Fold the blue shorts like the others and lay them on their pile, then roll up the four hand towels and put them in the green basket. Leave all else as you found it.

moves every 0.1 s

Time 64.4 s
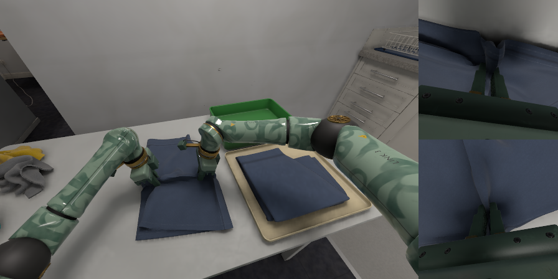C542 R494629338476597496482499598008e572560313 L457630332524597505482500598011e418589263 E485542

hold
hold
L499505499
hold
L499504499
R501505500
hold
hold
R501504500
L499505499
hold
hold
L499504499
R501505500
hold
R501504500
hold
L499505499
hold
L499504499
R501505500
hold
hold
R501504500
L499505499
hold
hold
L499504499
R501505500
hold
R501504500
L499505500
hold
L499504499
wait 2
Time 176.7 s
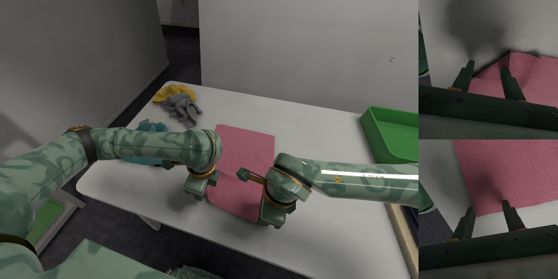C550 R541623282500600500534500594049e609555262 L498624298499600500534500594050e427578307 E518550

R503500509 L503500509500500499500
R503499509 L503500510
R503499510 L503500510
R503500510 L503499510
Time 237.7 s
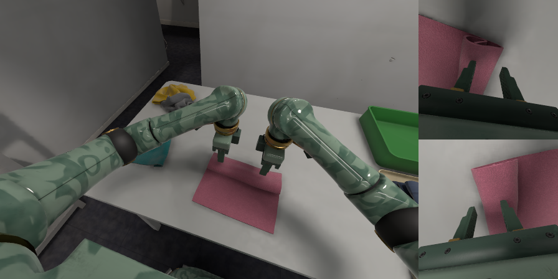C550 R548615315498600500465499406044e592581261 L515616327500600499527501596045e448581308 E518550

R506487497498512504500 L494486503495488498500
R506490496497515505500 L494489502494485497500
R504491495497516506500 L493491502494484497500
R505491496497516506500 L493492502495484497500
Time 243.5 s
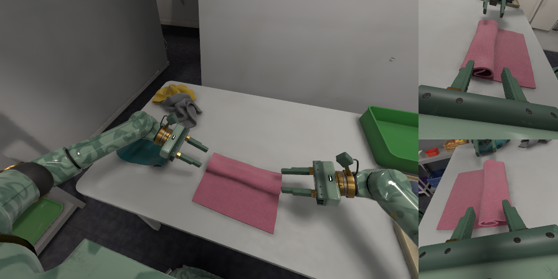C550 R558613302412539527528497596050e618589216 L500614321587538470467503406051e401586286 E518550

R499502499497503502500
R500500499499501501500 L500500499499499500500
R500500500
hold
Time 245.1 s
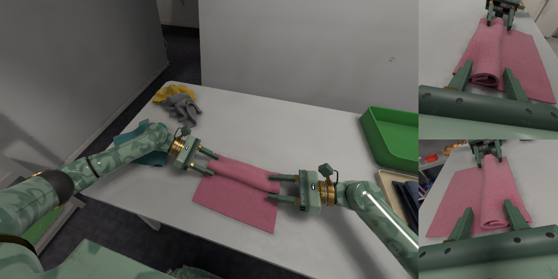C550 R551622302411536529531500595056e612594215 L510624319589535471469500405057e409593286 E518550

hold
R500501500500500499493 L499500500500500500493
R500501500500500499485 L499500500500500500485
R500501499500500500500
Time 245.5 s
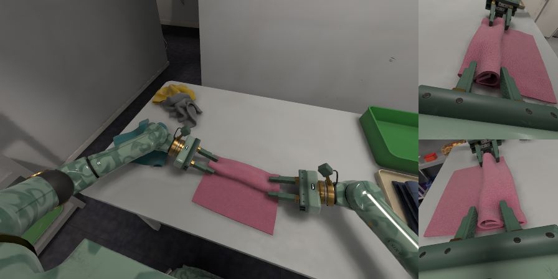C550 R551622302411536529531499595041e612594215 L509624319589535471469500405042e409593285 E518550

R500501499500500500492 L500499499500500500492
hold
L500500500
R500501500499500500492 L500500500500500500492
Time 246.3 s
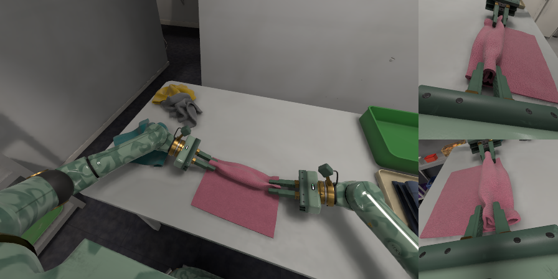C550 R551623302411535529531500595019e612595215 L509624319589536471469500405018e409593285 E518550

hold
hold
R500501499500500499490 L500499500500500500492
R500501499500500499490
hold
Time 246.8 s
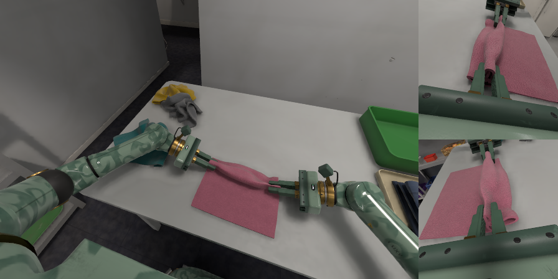C550 R551622302411536530531499595011e612595215 L509624319589536471469500405013e409593286 E518550

hold
R500501499499500500494 L500500500500500500494
R500501499499500500494 L500500500500500500494
L500500500500500500495
L500500500500500500495
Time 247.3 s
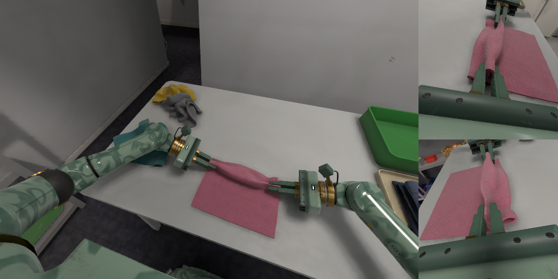C550 R551622302411535530531500595009e612595215 L510624319589536471469500405011e409593286 E518550

L500500500500500500495
hold
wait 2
R500493499501499499500 L499490498502500499500
R500483498503499498500 L498480496504500498500
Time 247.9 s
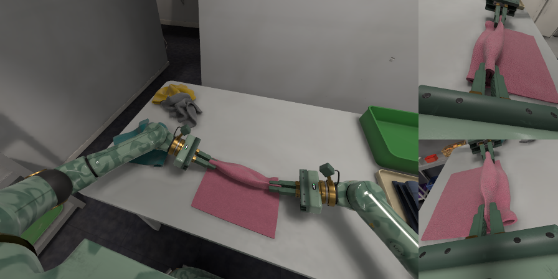C550 R551620302411535529531498595008e613594214 L509621319589536471469502405011e408592285 E518550

R501474497506499498500 L497472494506501497500
R501469496509498499500 L496469493508501495500e488494495
R500473496512498499500 L497472494510501493500e490498491
R499479497515498499500 L497479494513502492500e492502489
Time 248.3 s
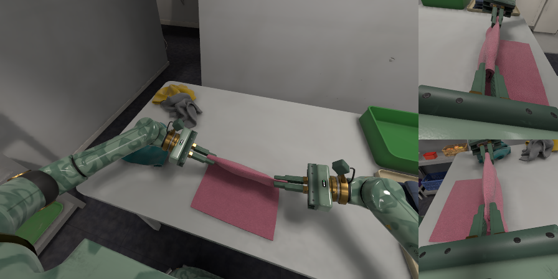C550 R551609300411533533529484594008e616591212 L508610316591532475468517407011e403590284 E518550

R499483496517498499500 L498483493514502491500
R499485496517498500500 L498485494514502490500
R499486496517499500500 L498486494514502490500
R498487495517499500500e491509488 L498488494514502490500
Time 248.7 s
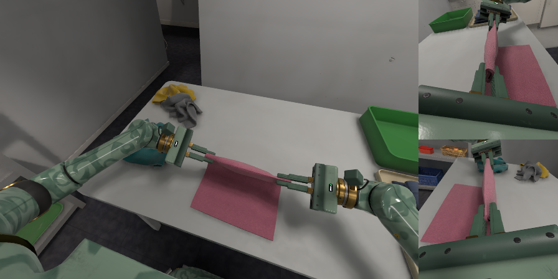C550 R550603299411525538526461588008e615593207 L507603314595524478470540414011e401592279 E518550

R498489495517498499500e490510489 L499489494514502491500
R498490495517498499500 L499490494514501491500
R498490496517499500500 L499490495514501491500
R499490496517499499500 L498490495514502491500
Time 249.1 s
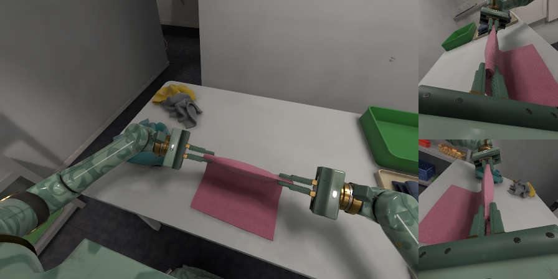C550 R550599297410516541524440576008e611597203 L506599312597516480475561425010e400595273 E518550

R499491497517499497500 L498491495515502492500
R499492497516499496500 L499492495516501494500
R498492496516500496500 L499492496516500495500
R499491496516500495500 L499492496516500494500
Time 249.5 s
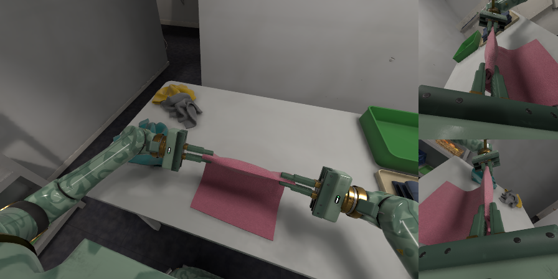C550 R549595295411512544519422559008e607599200 L506596310598511483481578441010e401597269 E518550

R499492497516500495500 L499492496516500494500
R499493497517500495500 L499493496516500495500
R499493497517500495500e488509495 L499493496516500495500
R498493497516499495500e488508496 L498493496516500494500
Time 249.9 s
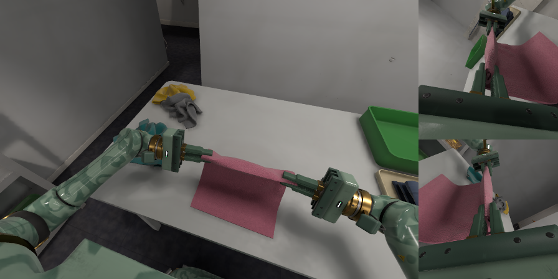C550 R549592294412508546512409539008e603602197 L505593308599507485487591461010e402600265 E518550

R499493497516500495500e489507497 L499493496516500494500
R499493497516500495500e489506496 L499494496516500495500
R499495497516500495500e488507497 L499495497516501495500
R499495498516500495500e488507498 L499496497516501495500
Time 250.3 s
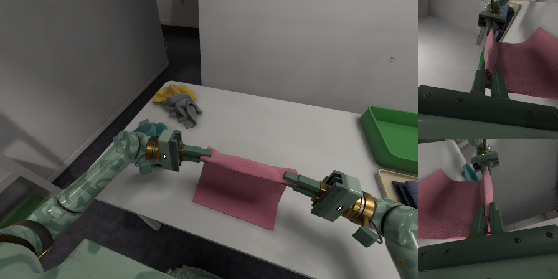C550 R548590293412503548505401516008e599605196 L505590307599503486495599484010e405603261 E518550

R499497498516500495500e488507499 L500497498516500495500
R499497498516500495500 L500497498517500495500
R499498498516500495500 L500497498516500494500e512508490
R500498499516500495500 L499498498516500494500
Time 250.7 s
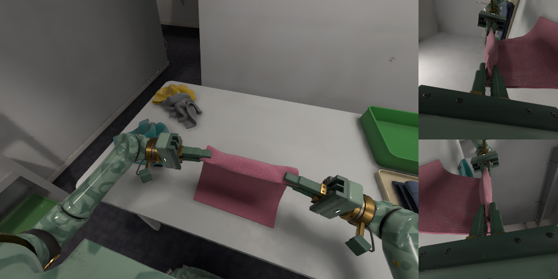C550 R548589292412499548497400492008e594608195 L505589306599498486503600508010e409606257 E518550

R500498499516500494500 L500499498516500495500
R499498499517500494500 L500499499516500495500
R499498498517500495500 L499498499516501495500
R499498498516500495500 L499498498516501495500
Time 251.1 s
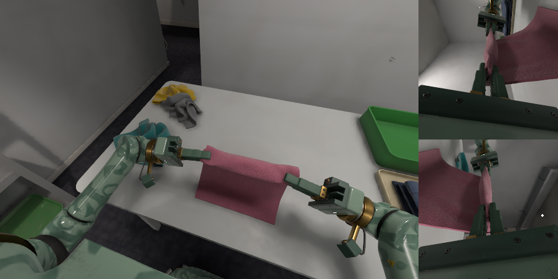C550 R548588292412494547489406469008e589610195 L504589306599494485511594531010e413608254 E518550

R499499499516500495500e487506504 L500499498516500495500e512506494
R500499499516500495500 L500499499516500495500
R500498499516500495500 L500499499517500495500
R499498499515500495500 L500498499516500495500
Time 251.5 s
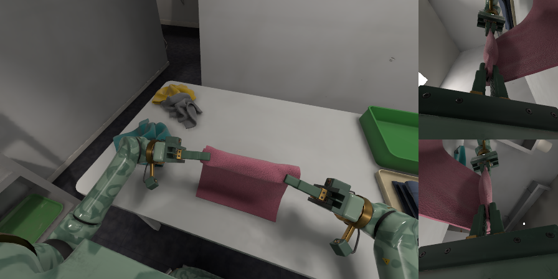C550 R548588291412490546482417448008e584612196 L504588305598490483517583553010e417611252 E518550

R499499499512499496500 L500499499512500496500
R500499500509500497500 L500499499509500497500
R500499500505500498500
hold
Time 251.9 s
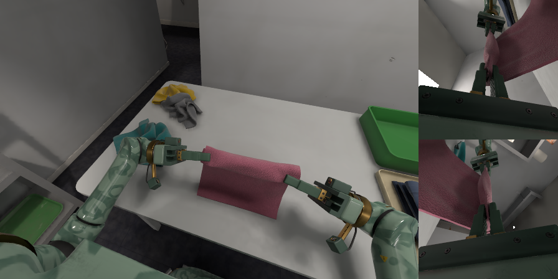C550 R548588291411489544479424439008e582612198 L505588305598489482520577561010e419611252 E518550

L499500500501500500500
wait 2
L500499499
hold
R500500499501500500500
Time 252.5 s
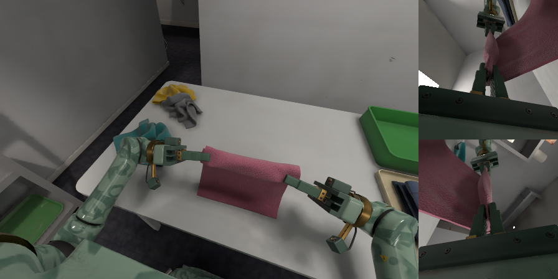C550 R548588291411489544479424439008e582612198 L504588305598489482520576561009e419611252 E518550

R500500499504500499500 L500500500504500499500
R500500500508500498500 L500500500508500497500
R500499500512500496500e491503505 L500500500512500496500
R500499499515500495500 L500500499515501496500e512503499
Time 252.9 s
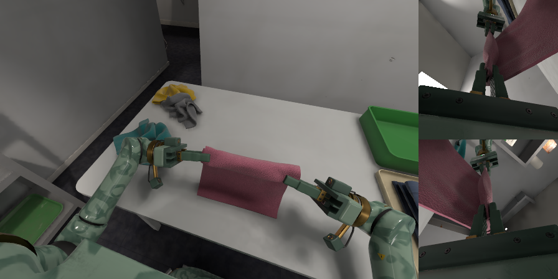C550 R548588291410487543476433429008e580613199 L504589305597487481523567571009e421612252 E518550

R500500499516500495500 L500500499516501495500
R500500500516499495500 L501500499517500494500
R500500500517499494500 L500501500517500495500
R500500500517500494500 L500501500517500495500
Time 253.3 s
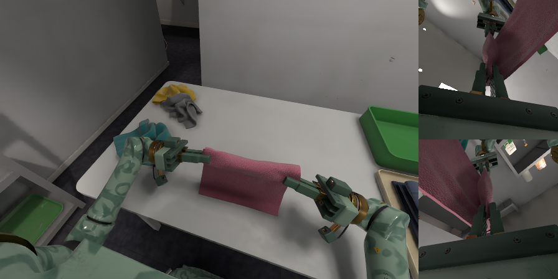C550 R548588291409484538472454415007e578614202 L504589305596485477528546585009e426613252 E518550

R499500499516500495500 L500501500516500495500
R500500499516500495500 L500501500516500495500
R500500500517500494500e493502509 L500501500517501495500
R500500500517500494500 L500500500517501495500
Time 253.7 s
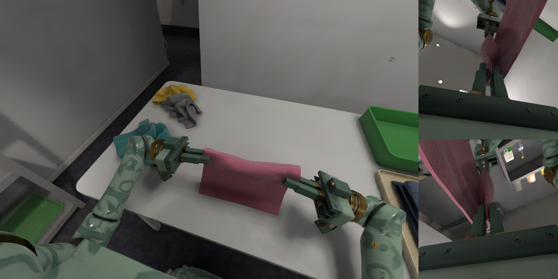C550 R548588291408483534469478407007e575614205 L505590306595483473531522593009e429614253 E518550

R500501500516499495500 L500501500517500495500
R500501500516499495500 L501501499517500495500
R500501500517500494500 L501501500517500495500e511502503
R500501500517500494500 L500501500516500495500
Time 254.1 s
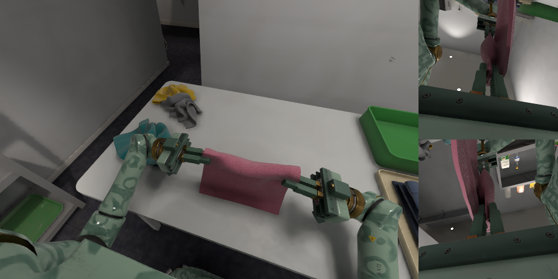C550 R548589291406483530469504405007e574615208 L505590306594483469531496595009e433614255 E518550

R500501500516500495500 L500501500516500494500
R500500501516500495500 L500501501517500494500
R500501501517500495500 L500501501517500495500
R500502501517500495500e494500509 L500501501517500495500
